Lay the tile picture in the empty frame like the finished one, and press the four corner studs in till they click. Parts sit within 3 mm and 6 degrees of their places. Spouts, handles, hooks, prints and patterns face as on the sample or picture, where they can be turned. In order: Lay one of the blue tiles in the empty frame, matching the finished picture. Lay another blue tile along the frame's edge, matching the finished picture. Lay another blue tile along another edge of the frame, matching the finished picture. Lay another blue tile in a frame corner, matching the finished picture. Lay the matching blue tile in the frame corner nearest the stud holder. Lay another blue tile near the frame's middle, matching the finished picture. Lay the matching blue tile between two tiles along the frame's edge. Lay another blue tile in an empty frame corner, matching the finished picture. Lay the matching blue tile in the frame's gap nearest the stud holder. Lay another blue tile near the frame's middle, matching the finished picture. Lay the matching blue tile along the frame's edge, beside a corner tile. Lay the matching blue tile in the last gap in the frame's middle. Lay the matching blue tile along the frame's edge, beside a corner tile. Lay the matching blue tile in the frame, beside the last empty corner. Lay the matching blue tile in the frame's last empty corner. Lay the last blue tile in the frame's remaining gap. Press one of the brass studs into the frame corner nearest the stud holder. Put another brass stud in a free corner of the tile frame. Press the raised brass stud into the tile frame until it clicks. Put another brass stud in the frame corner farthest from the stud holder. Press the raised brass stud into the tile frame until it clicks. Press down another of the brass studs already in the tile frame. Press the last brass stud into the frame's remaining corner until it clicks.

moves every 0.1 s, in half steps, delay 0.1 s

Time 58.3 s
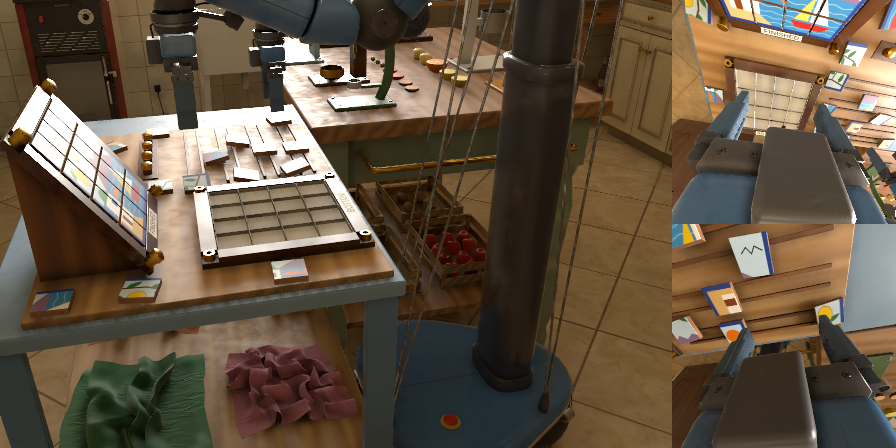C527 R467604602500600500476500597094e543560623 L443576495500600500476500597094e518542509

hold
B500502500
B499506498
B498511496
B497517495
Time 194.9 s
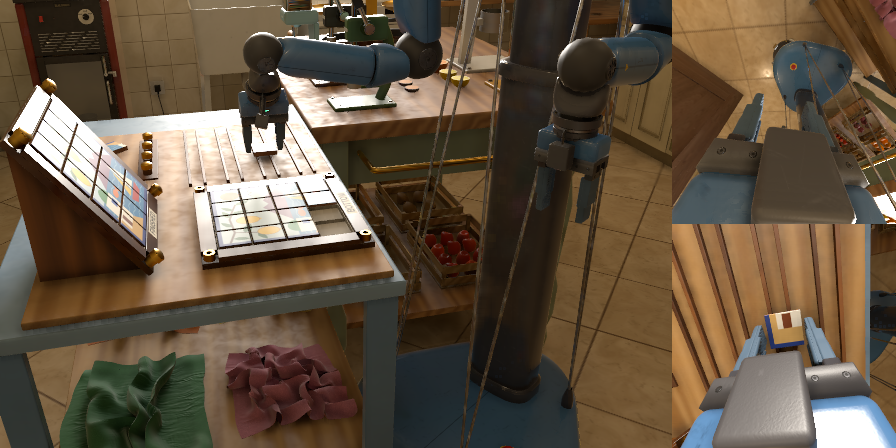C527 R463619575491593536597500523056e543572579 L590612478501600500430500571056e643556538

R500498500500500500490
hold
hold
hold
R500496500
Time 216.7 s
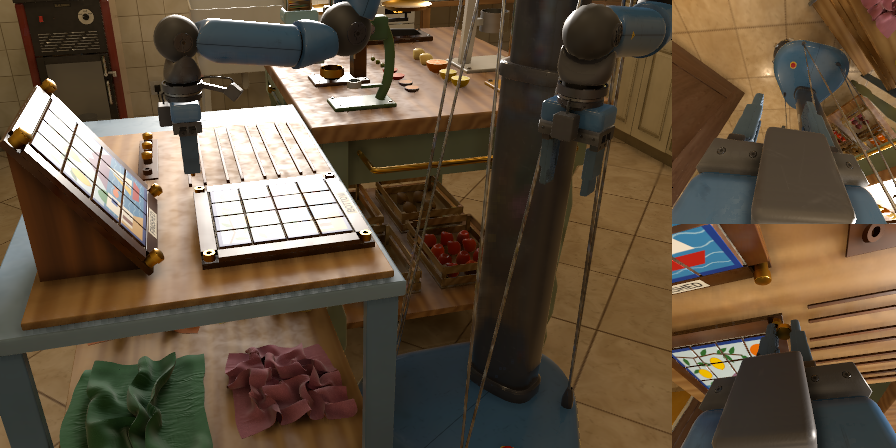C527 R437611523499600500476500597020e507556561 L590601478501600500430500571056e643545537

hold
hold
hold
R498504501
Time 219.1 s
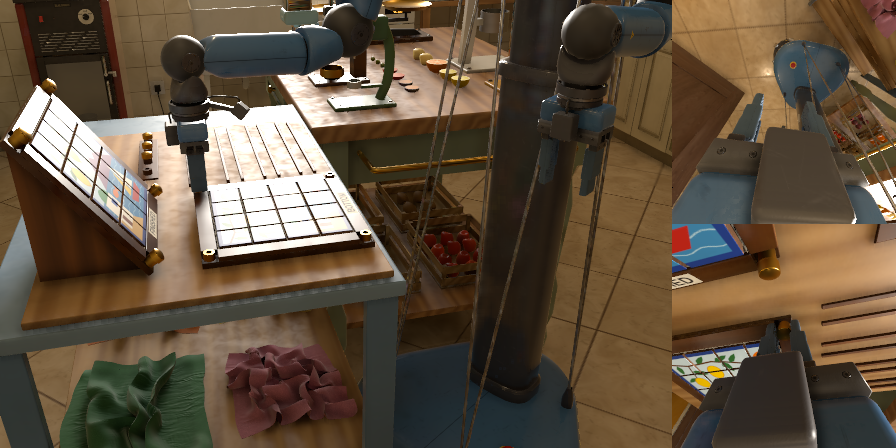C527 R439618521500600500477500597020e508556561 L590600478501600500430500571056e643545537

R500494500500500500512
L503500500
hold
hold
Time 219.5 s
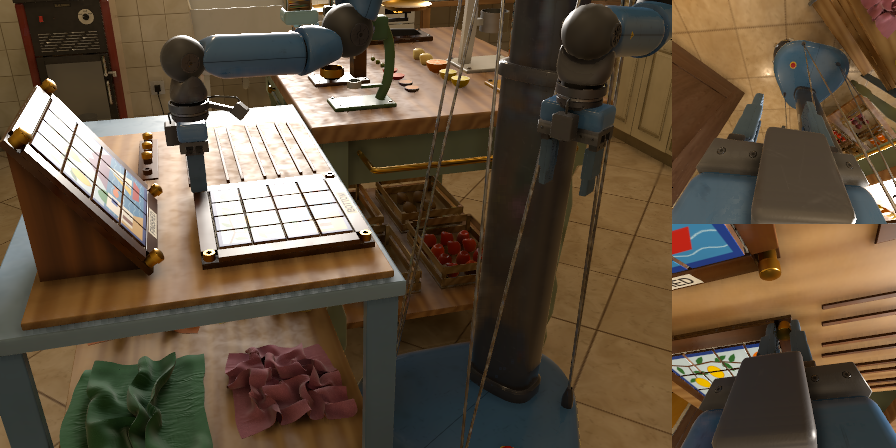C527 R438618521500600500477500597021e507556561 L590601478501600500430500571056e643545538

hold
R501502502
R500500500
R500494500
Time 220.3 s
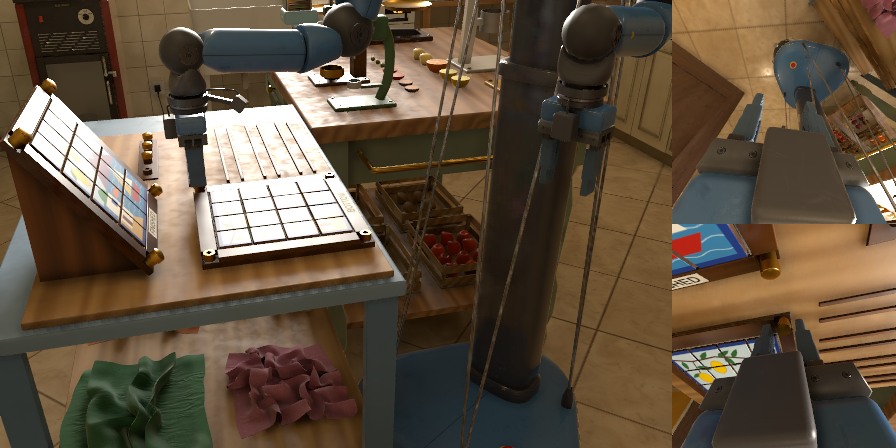C527 R438613521500600500477500597032e507556561 L590601478501600500430500571056e643545538

R461482549
R445490568
R437498579
R433500584
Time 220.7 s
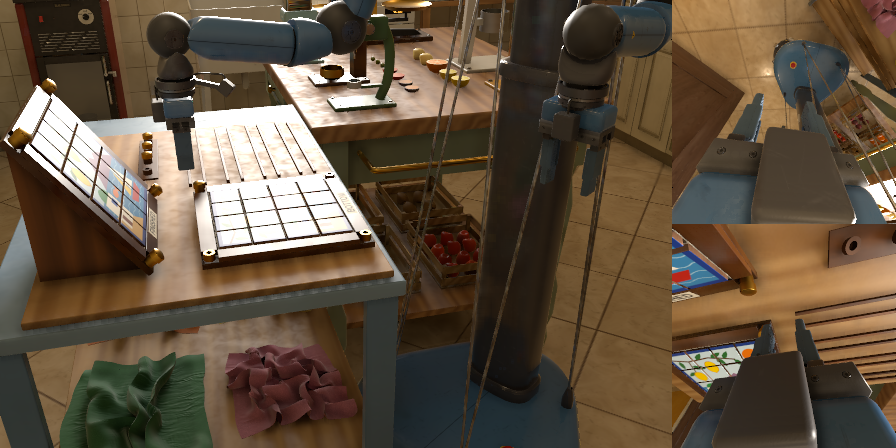C527 R428610533500600500477500597032e501554564 L590601478500600500430500571056e643545538

R431500585
R431502585
R436506582
R445510570
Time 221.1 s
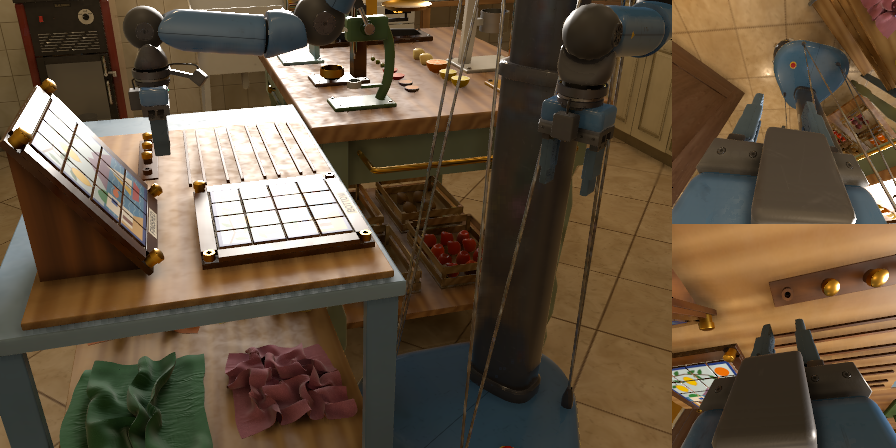C527 R415610550501600499477501597032e493551567 L590601478500600500430500571056e643545538

R454512556
R471510534
R486506518501500502500
R495504506
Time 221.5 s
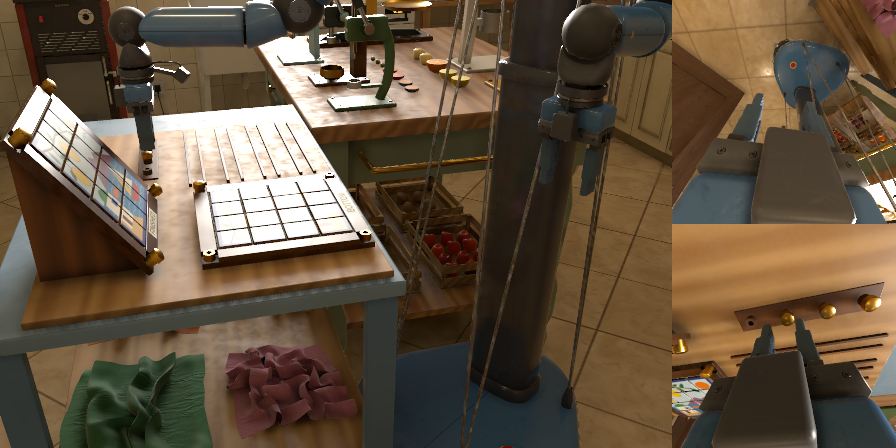C527 R405613562501600500477501597032e484546571 L590601478501600500430500571056e643545538

hold
R502498499
hold
R500502500
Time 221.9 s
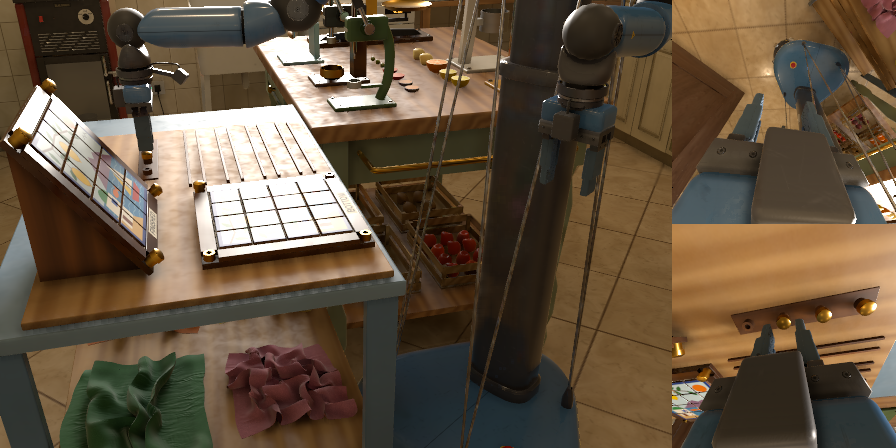C527 R404613563500600500477500597032e483546571 L590601478500600500430500571056e643545538

R499510498
R496516498500498500500
R499520498
R499520498
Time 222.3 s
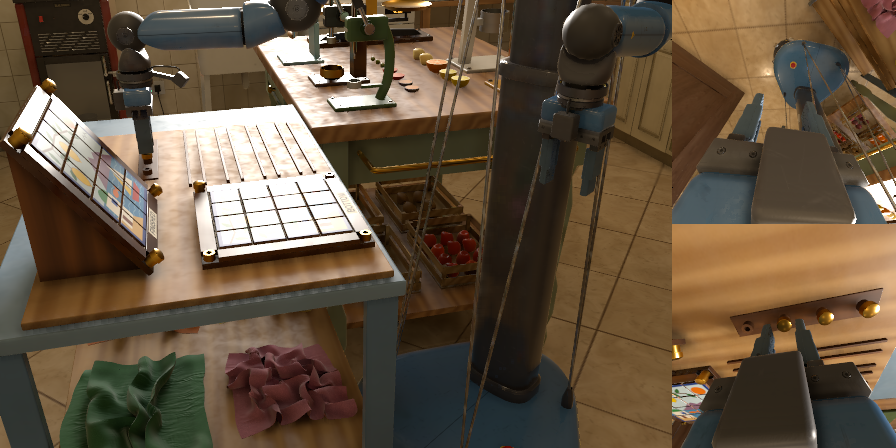C527 R404616563500600500476500597032e483546571 L590601478501600500430500571056e643545538

R500516500
R500508500
R500504500
hold
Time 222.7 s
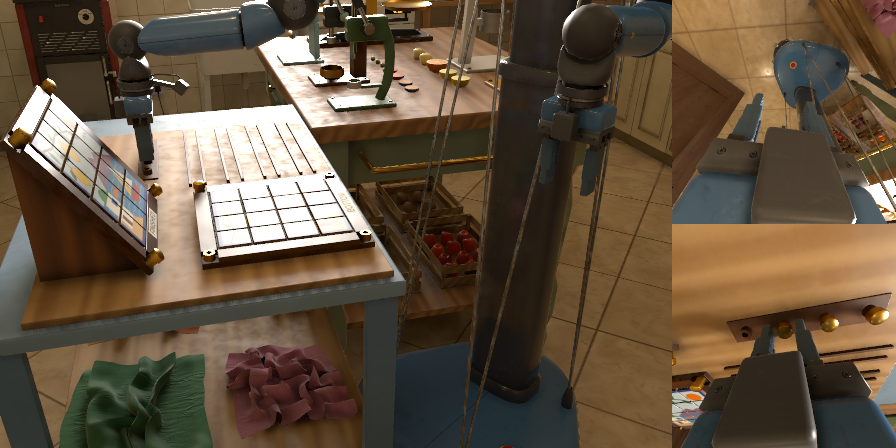C527 R404619563500600500476500597032e482545571 L590601478501600500430500571056e643545538

hold
R500500500500500500468
hold
hold
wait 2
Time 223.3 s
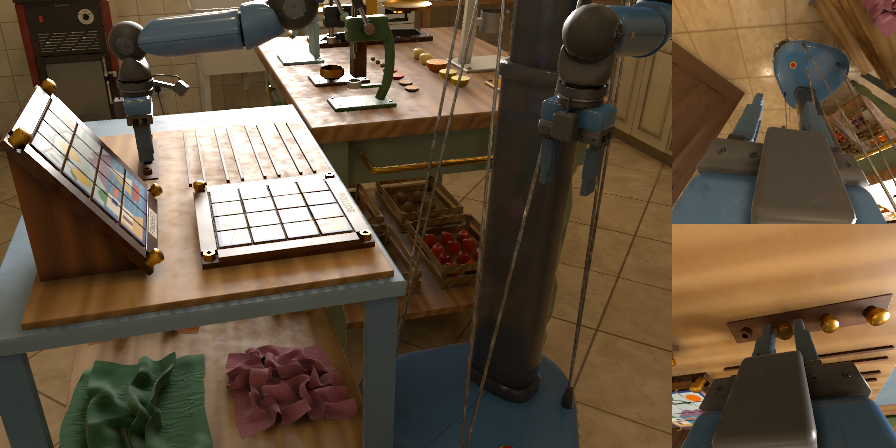C527 R404619563500600500476500597021e482545571 L590601478501600500430500571056e643545538

hold
R501496502
R501488502
R500478500
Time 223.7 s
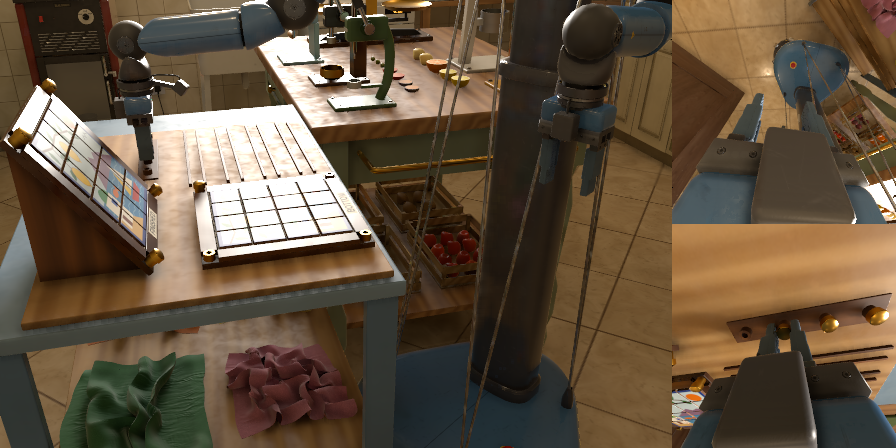C527 R404618563500600500476500597020e482545571 L590601478501600500430500571056e643545538

R500464500
R502458499
R505462494
R511472484
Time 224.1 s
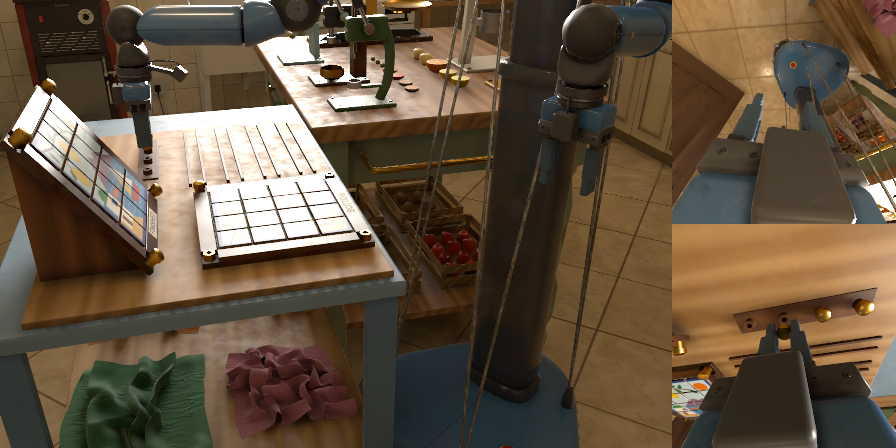C527 R404611563500600500476500597020e483546571 L590601478501600500430500571056e643545538

R525484467
R541496445
R556500424
R564500408
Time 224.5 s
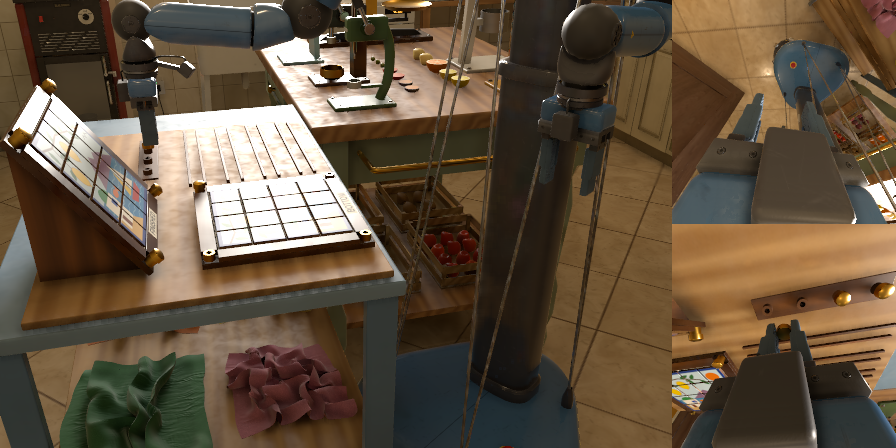C527 R413608551500600500476500597020e491550567 L590601478501600500430500571056e643545538

R565500400
R564500398
R563500396
R557500396
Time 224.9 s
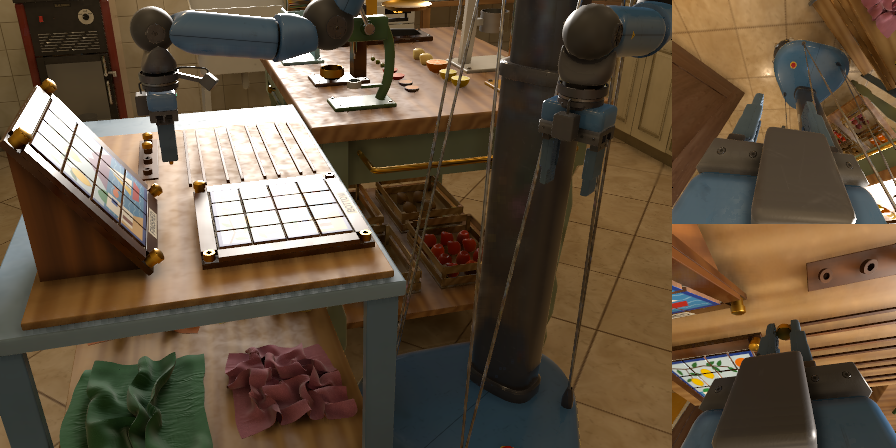C527 R427608528500600501476499597020e500553561 L590601478501600500430500571056e643545538

R555500392
R554500391
R551498390
R547498388
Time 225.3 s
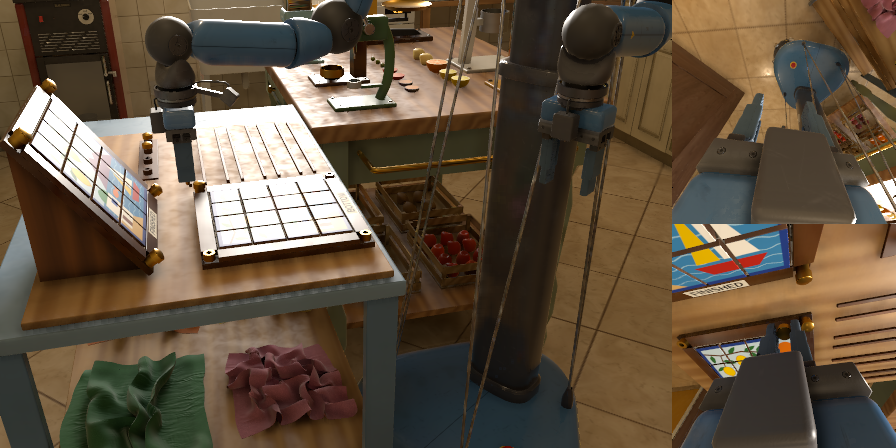C527 R439608504500600501476499597020e502552553 L590601478501600500430500571056e643545538

R544498388
R541500388
R537504388
R534508391
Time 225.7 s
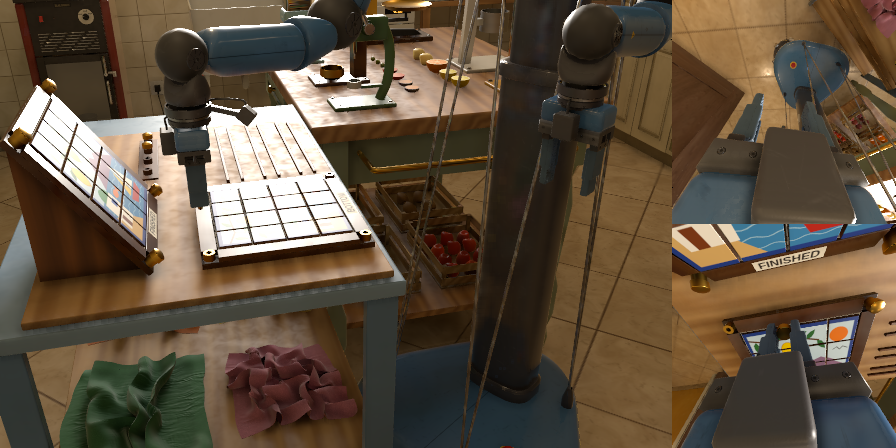C527 R448609479500600501476499597020e501547539 L590601478501600500430500571056e643545538

R528512403
R520514423497502500500
R512512452
R505508476
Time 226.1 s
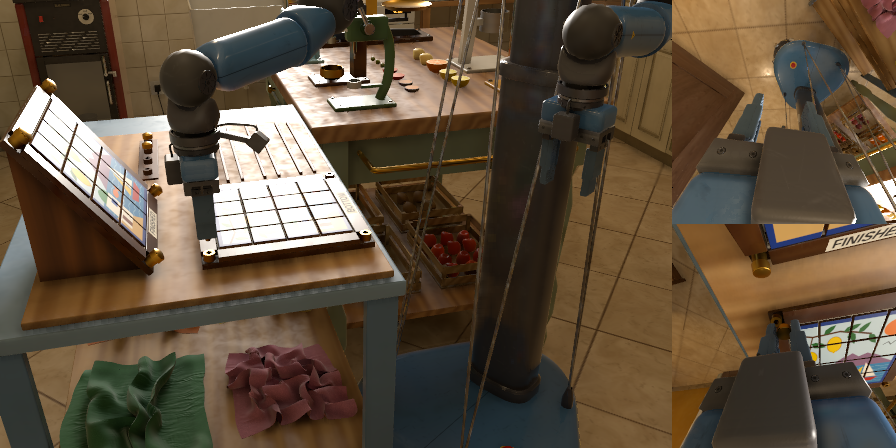C527 R453612463500600500477500597020e498539528 L590601478501600500430500571056e643545538

R501504492
hold
hold
hold
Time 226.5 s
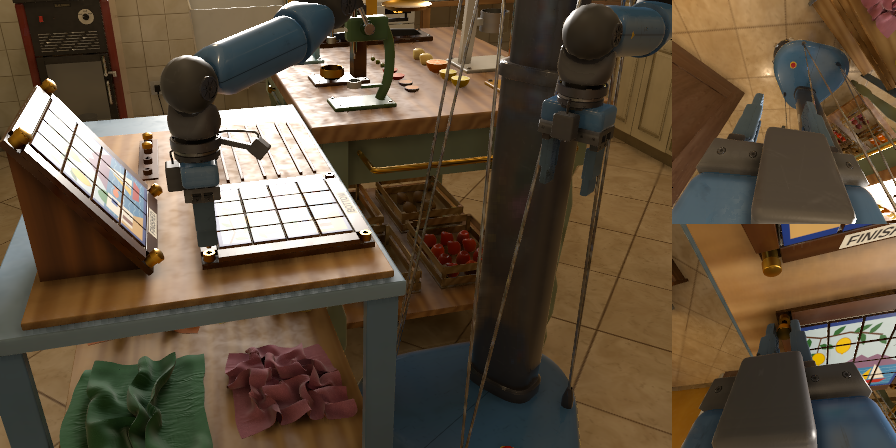C527 R453612461500600499477501597020e498537525 L590601478501600500430500571056e643545538

R498504501
R498510501
R498512501
R498510501
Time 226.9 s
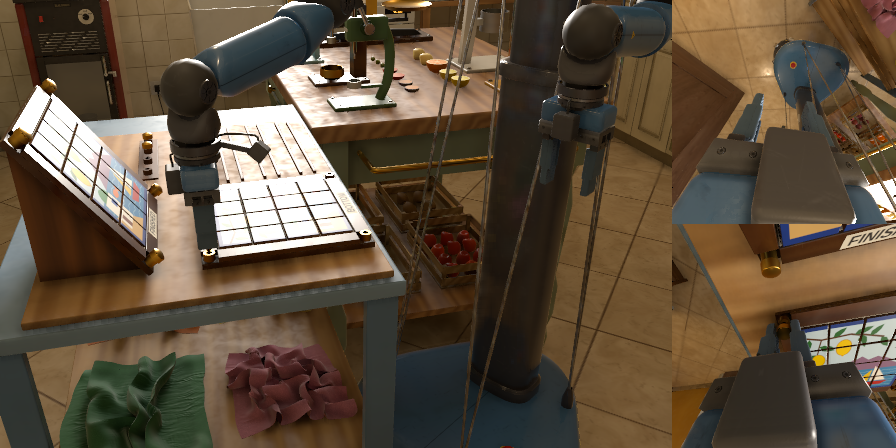C527 R453614461500600500477500597020e497536525 L590601478501600500430500571056e643545538

R500512503
R501514502
R501518502
R500518500
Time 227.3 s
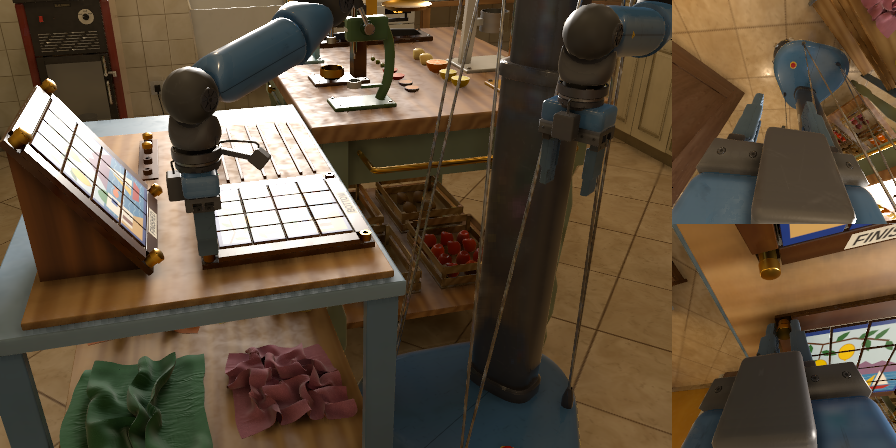C527 R453617461500600499477501597020e497536524 L590601478500600500430500571056e643545538

R498518501
R500524503
hold
hold
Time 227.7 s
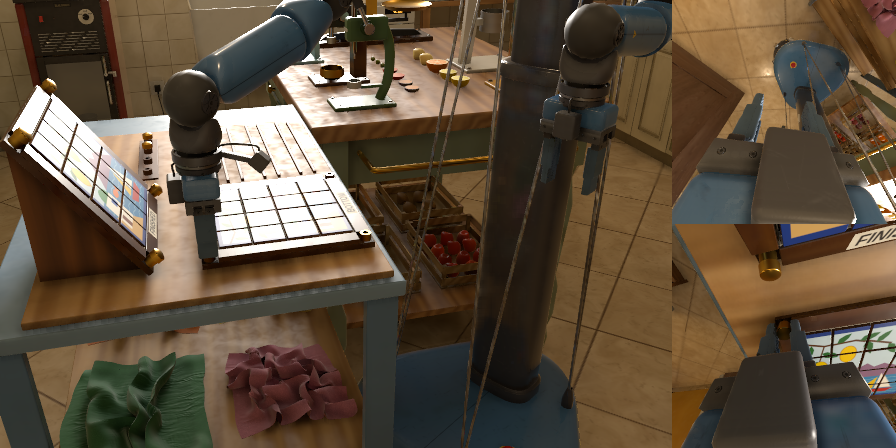C527 R453617461500600499477501597020e496534523 L591600479500600500430500571056e643544538

hold
R501510504
R501496504
R501492502
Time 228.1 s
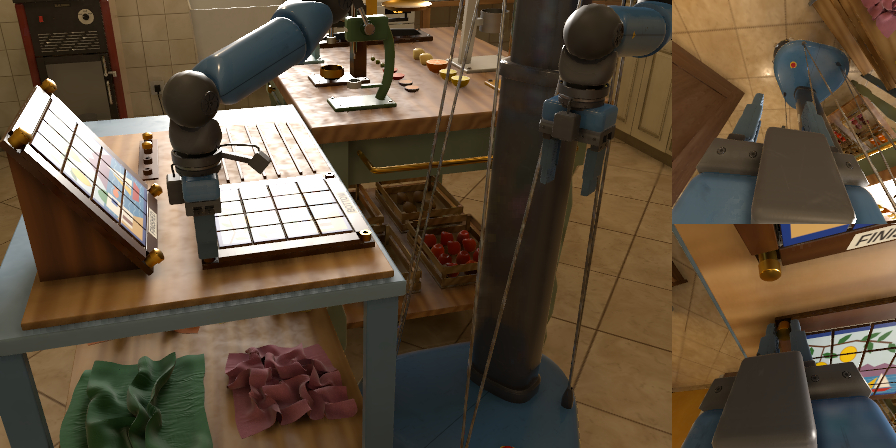C527 R453618461500600499477501597020e496535524 L590601478500600500430500571056e643545538

R500492500
R501494502501500502500
hold
hold
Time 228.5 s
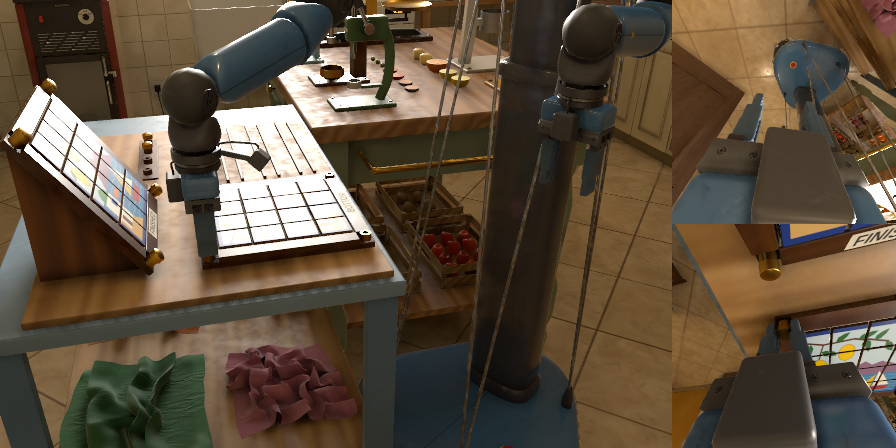C527 R453617461500600500477500597020e497536524 L590600478501600500430500571056e643545538

hold
R498500501500500500512
hold
hold
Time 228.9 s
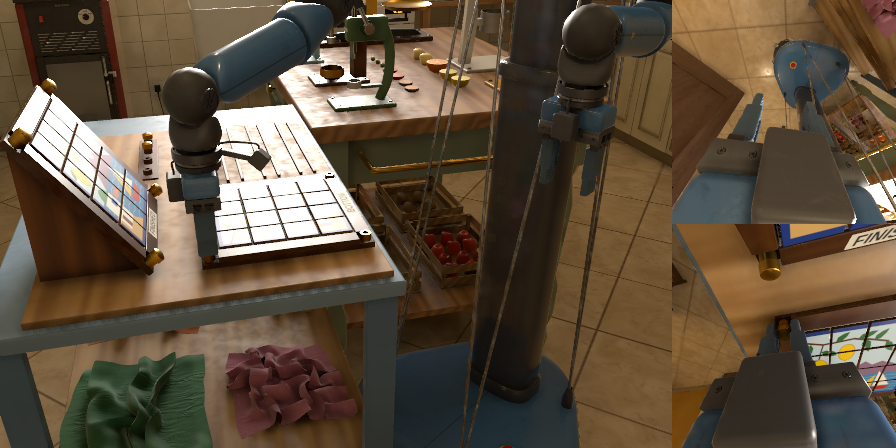C527 R453617461500600500477500597020e497536524 L590601478501600500430500571056e643545538

hold
hold
R502496499
R502492499
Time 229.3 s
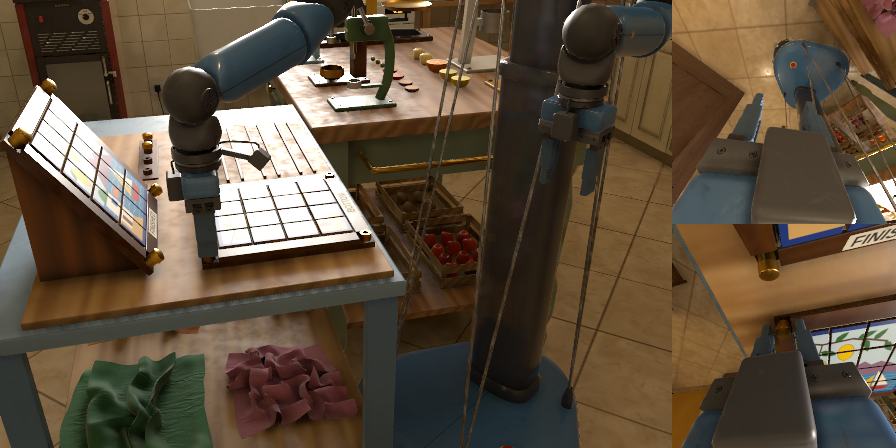C527 R453616461499600500477500597032e497536525 L590601478501600500430500571056e643545538

R501490502
R501488502
R501488502
R500490500
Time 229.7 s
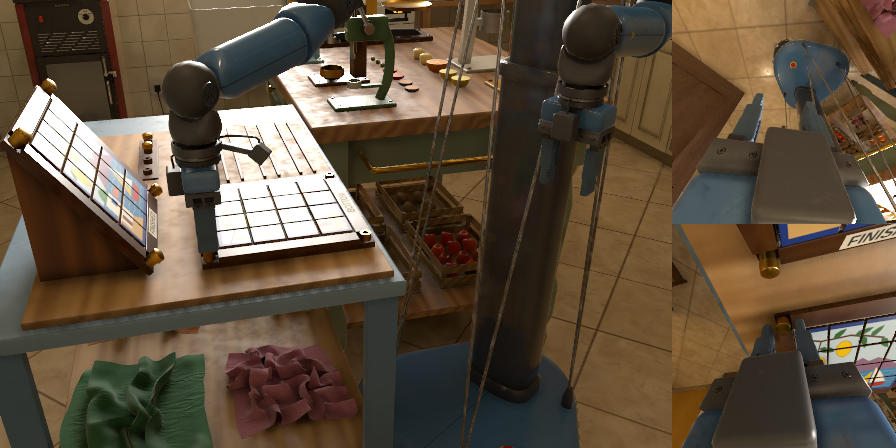C527 R453614462499600500477500597032e498537525 L590601478501600500430500571056e643545538

hold
R500498500
hold
hold
R500500500502500499468
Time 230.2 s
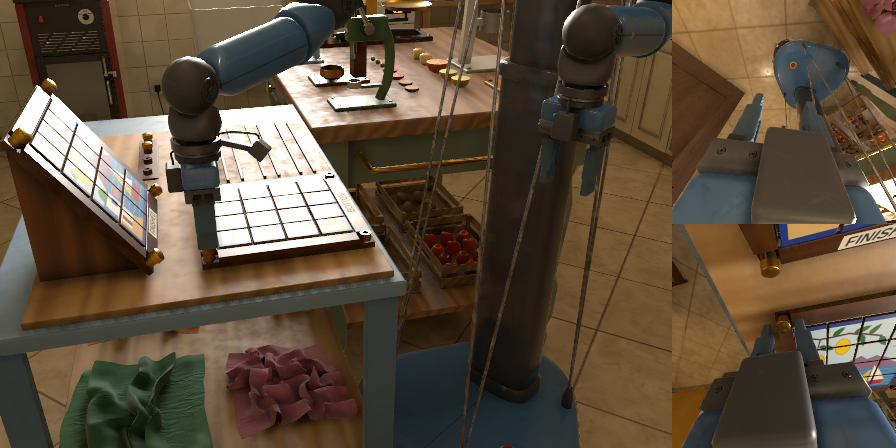C527 R453613461499600500477500597032e498537526 L590601478501600500430500571056e643545538

hold
hold
hold
hold
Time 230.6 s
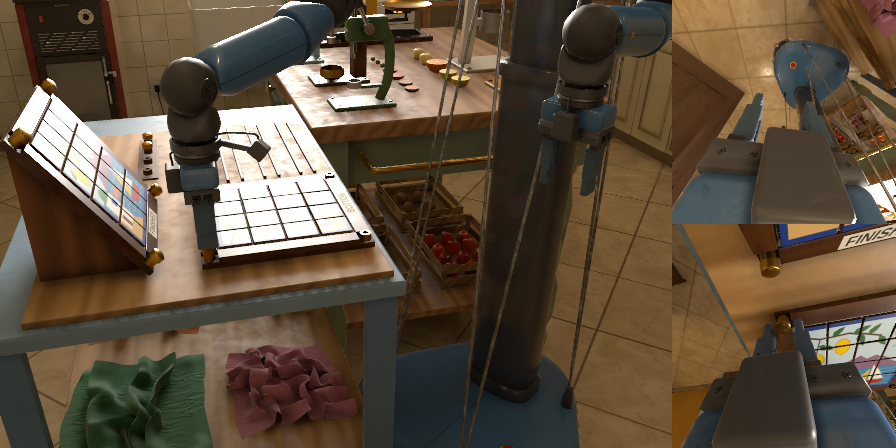C527 R453613461500600501477499597014e497537525 L590601478501600500430500571056e643545538

hold
hold
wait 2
R500504500
R500510500
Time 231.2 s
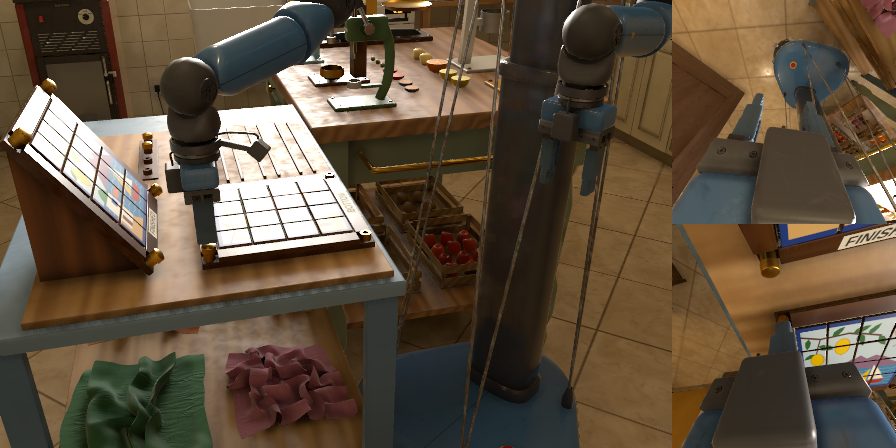C527 R453613461500600500477499597000e497536525 L590601478501600500430500571056e643545538

R500512500
R500514500
R501522502
R501528502
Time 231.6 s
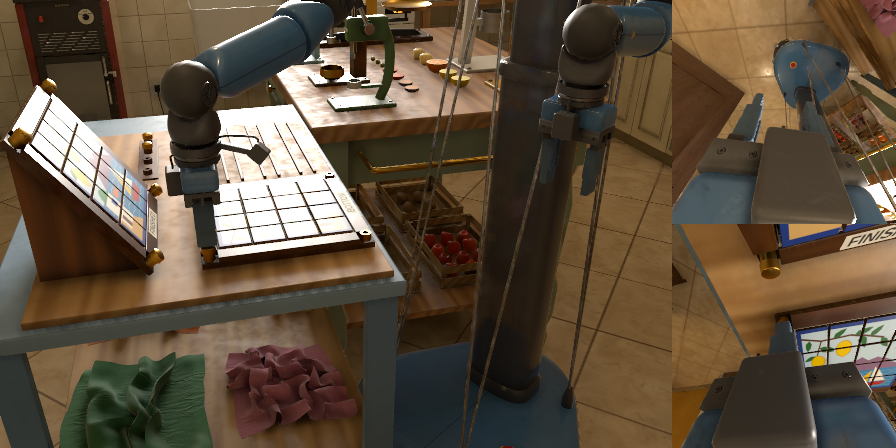C527 R453614461500600500477500597000e497536524 L590600478500600500430500571056e643545538

R501532502
R501534502
R501534502
R501532502
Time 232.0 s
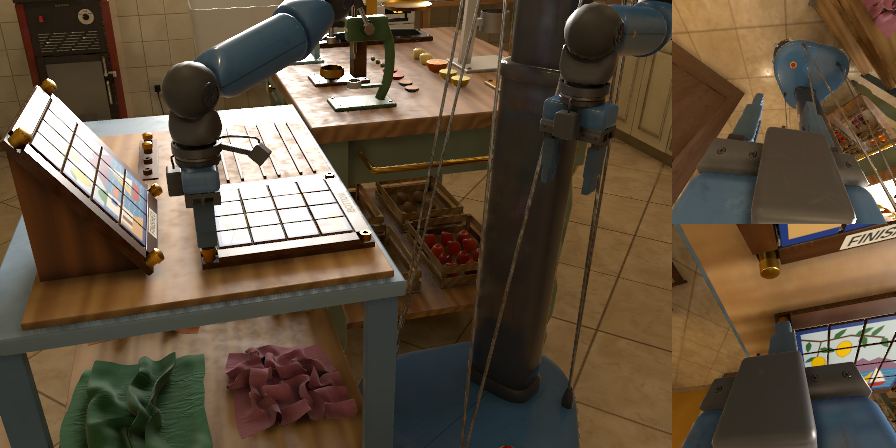C527 R453615461499600500477500597000e496535524 L591600479500600500430500571056e643544538

R501522502
R501510502
R501498502
R501486502
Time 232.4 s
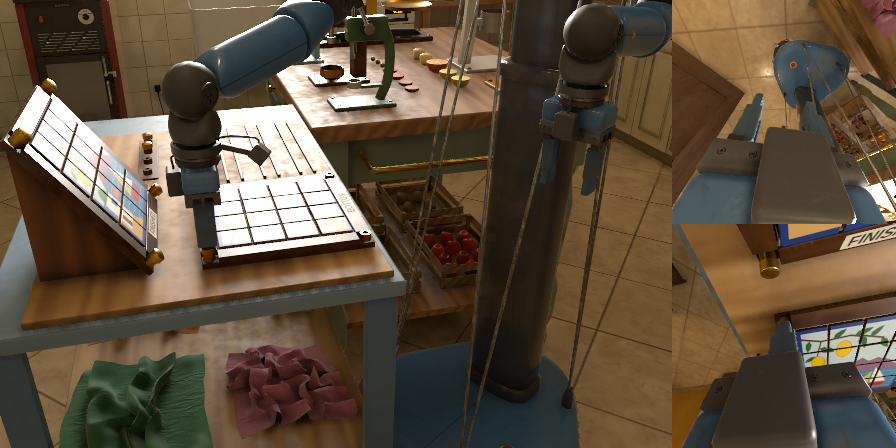C527 R453614461500600501477499597000e497536525 L590601478500600500430500571056e643545538

hold
R504492502
hold
hold
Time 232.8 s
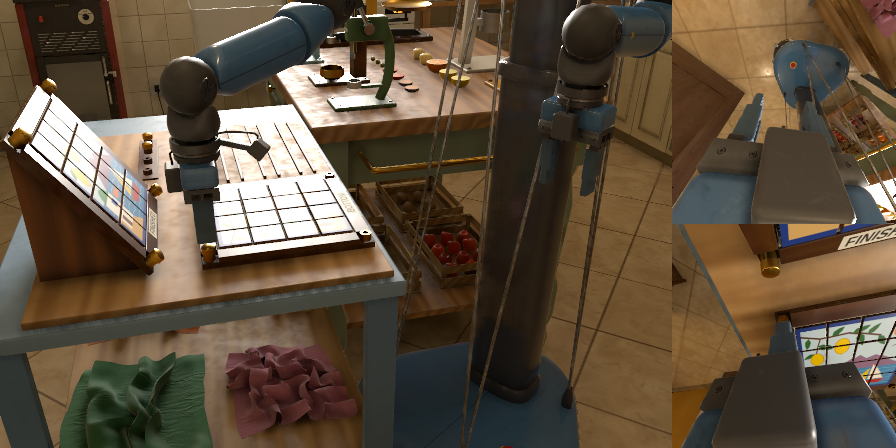C527 R453613462500600501477499597000e498537525 L590600478501600500430500571056e643545538

R496500505500500500532
R493498518
R488494541
R484492569
